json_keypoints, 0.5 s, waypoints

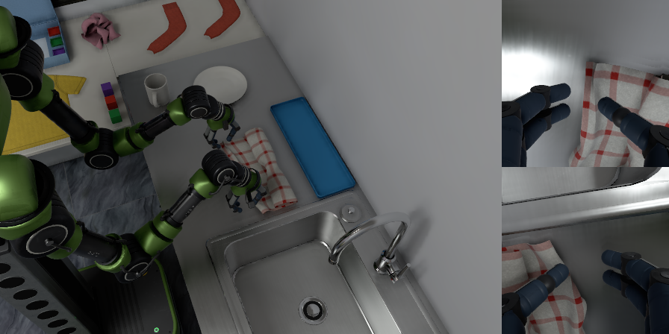R 561 -96 63, 0 -1 -100, -100 2 0, 34, tips 0 -26 146, 12 25 147, -12 25 147. L 569 158 61, 1 0 -100, 99 12 1, 27, tips 0 21 144, 12 -23 146, -12 -22 146. Base. Camera 335 -793 1334, 18 53 -83, 94 -34 -1
{"right": {"points": [561.4, -94.6, 182.6, 588.1, -96.3, 62.6, 534.4, -95.1, 62.6], "thumb": [0.0, -25.9, 145.5], "index": [11.5, 24.8, 146.9], "middle": [-11.5, 25.0, 146.8]}, "left": {"points": [568.2, 158.7, 181.0, 592.6, 161.2, 61.2, 545.6, 155.6, 60.9], "thumb": [0.0, 21.5, 144.1], "index": [11.5, -23.2, 145.8], "middle": [-11.5, -22.5, 145.8]}, "base": [0.0, 0.0, 0.000]}

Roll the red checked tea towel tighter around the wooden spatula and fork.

{"right": {"points": [559.7, -83.2, 180.5, 586.4, -84.2, 60.5, 532.7, -83.8, 60.6], "thumb": [0.0, -26.1, 145.5], "index": [11.5, 24.7, 146.8], "middle": [-11.5, 24.5, 146.8]}, "left": {"points": [557.6, 169.3, 180.5, 585.1, 172.7, 60.7, 531.2, 166.0, 60.4], "thumb": [0.0, 26.4, 145.8], "index": [11.5, -25.3, 146.9], "middle": [-11.5, -24.7, 147.0]}, "base": [0.0, -0.1, 0.000]}
